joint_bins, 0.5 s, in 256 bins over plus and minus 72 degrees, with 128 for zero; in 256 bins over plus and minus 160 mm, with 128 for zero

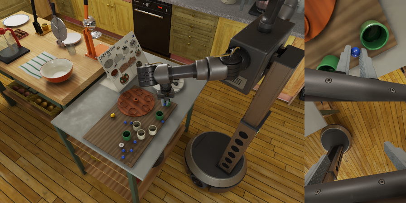R joints 3 136 19 129 -69 47 145, 323 -416 500, 0 0 -100, 0 -100 0, 110. L joints 82 47 -121 118 -59 -22 -59, 383 322 59, 1 0 -100, -59 -81 -1, 18. Torso joints 870. Base. Camera -201 1068 1138, 46 -49 -75, -73 -68 0

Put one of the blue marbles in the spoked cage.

128 128 128 128 128 128 129 255 132 101 135 123 119 136 174 37 128 128 128 128
